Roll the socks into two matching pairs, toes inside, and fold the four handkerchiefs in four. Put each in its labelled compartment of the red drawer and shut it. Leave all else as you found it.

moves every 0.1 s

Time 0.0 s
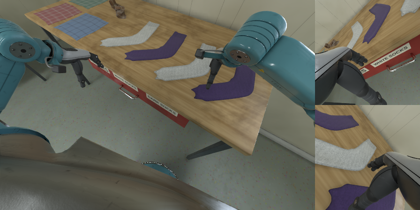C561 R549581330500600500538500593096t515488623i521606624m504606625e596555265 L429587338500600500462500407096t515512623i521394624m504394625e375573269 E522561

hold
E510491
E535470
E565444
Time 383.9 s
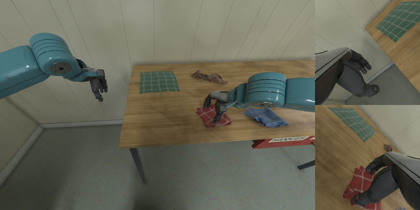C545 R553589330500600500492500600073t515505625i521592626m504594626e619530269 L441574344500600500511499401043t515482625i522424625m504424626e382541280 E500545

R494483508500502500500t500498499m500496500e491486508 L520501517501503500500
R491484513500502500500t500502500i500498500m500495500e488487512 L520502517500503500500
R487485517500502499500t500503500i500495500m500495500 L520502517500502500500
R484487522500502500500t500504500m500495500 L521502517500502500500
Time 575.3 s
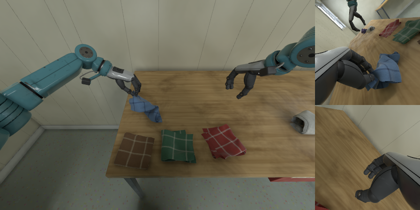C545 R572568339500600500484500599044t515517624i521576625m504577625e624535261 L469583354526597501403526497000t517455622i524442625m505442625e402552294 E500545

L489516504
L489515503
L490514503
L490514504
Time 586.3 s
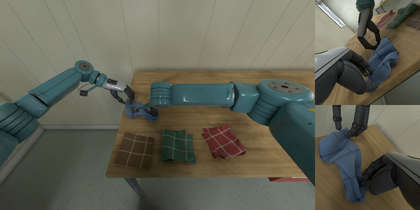C545 R493603342500600501489499599000t518542622i523557624m504556624e568548301 L458599358526596501404526497024t515473625i521434626m504434626e403558293 E500545

hold
hold
hold
hold
hold
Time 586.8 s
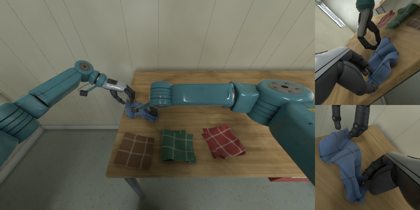C545 R493603342500600501489499599000t518542622i523557624m504556624e568548301 L458599358526596501404526497030t515475624i521430626m504431626e403558293 E500545

L499496500t500502500i500498500m500498500e498494500
L497490500
L495485500t500504500i500497500m500496500
L495484500
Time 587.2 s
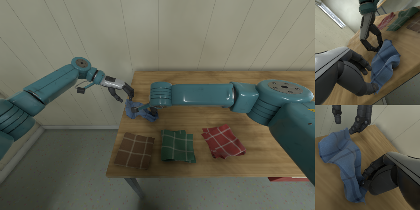C545 R493603342500600501489499599000t518542622i523557624m504556624e568548301 L457594358526596501404526497035t515478624i521428626m504428626e402556293 E500545

L495484501t500504500i500497500m500496500
L495484501
L495486500500498501500
L495490497500494501500
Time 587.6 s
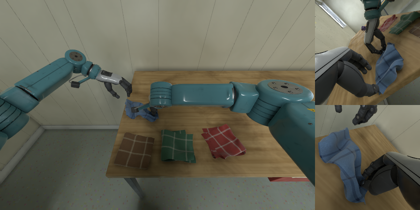C545 R493603342500600501489499599000t518542622i523557624m504556624e568548301 L455588358525597501403525495041t514481624i522425626m504425626e400553293 E500545

R500498500 L495493496499490502500
R500492501 L494494496498488502500
R501485503 L493493495498486502500
R501480504 L492492494499485503500
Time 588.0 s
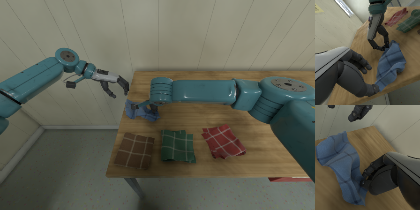C545 R494599343500600501489499599000t518542622i523557624m504556624e568546301 L452585356522598504405522476041t514481624i522425626m504425626e392552288 E500545

R501478505 L492491494499485503500
R500477506 L492491494498484503500e482488486
R500477507 L492491495498483503500e483487486
R499476507 L492492494499484503500e485488487
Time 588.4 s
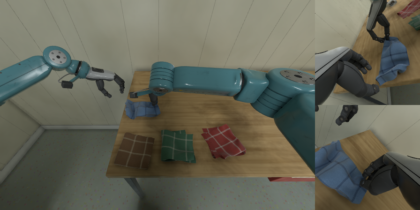C545 R494589346500600501489499599000t518542622i523557624m504556624e568541302 L448581354515599506413517454041t514481624i522425626m504425626e384547282 E500545

R499477508 L492492494499484503500
R499477509 L492491495498484503500
R499478509 L493492495498485503500
R498480509 L493493495498486503500
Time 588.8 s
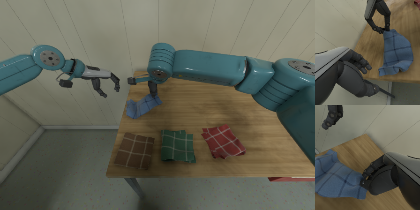C545 R493579349500600501489499599000t518542622i523557624m504556624e566536302 L445578352509599507425512435041t514481624i522425626m504425626e379543277 E500545

R498481509 L494493496499487502500
R498484508 L494494496499488502500
R499489507 L496496497499492501500
R499495503
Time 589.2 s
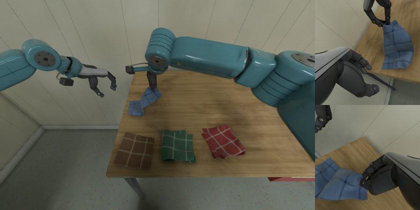C545 R493574352500600501489499599000t518542622i523557624m504556624e564532302 L443576350506600507435509425041t514481624i522425626m504425626e377541275 E500545

L500500500500499501500
R500500500
L500500500500500500500
hold
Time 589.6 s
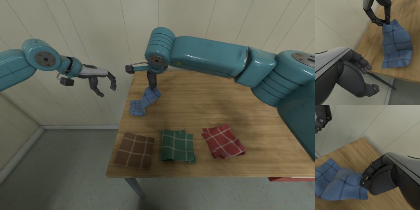C545 R492573352500600501489499599000t518542622i523557624m504556624e564532302 L443576350506600507435509424041t514481624i522425626m504425626e377541275 E500545

hold
hold
R500500500
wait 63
R501500500 L501500500497499502500
R503501501 L502501501494498504500
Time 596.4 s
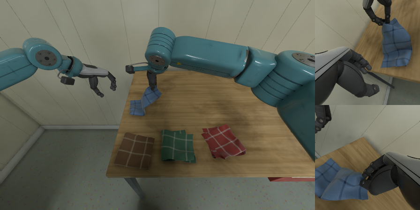C545 R493573352500600501489499599000t518542622i523557624m504556624e564532302 L443576350504600504436506423041t514481624i522425626m504425626e378540276 E500545

R504502501 L505501501492497505500
R504502501 L507503501492497506500t501501500i500499500m500499500
R505501500 L508505501491496507500
R505501500500501500500 L510506502490496507500
